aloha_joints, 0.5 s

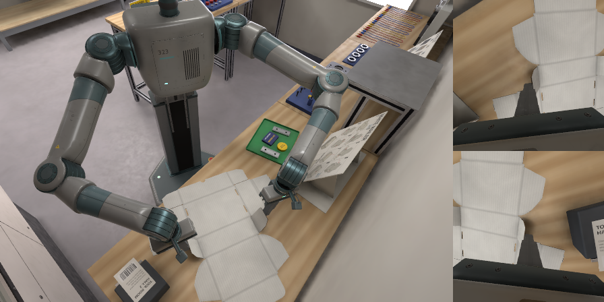R joints 65 35 -71 87 -104 85 -133, 659 -188 62, 0 17 -99, 2 -98 -17, 0. L joints 84 31 -104 87 -88 64 -124, 656 137 63, 0 -18 -98, 1 -98 18, 0. Torso joints 800. Base. Camera 943 -199 954, -54 28 -79, 40 91 4
[1.474, 0.546, -1.815, 1.523, -1.543, 1.124, -2.171, 0.00, 1.128, 0.614, -1.239, 1.515, -1.816, 1.484, -2.327, 0.00, 0.800, 0.000, 0.000, 0.000]

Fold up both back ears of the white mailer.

[1.373, 0.503, -1.755, 1.467, -1.486, 0.965, -2.232, 0.00, 1.037, 0.562, -1.183, 1.476, -1.759, 1.327, -2.367, 0.00, 0.800, 0.000, 0.000, 0.000]
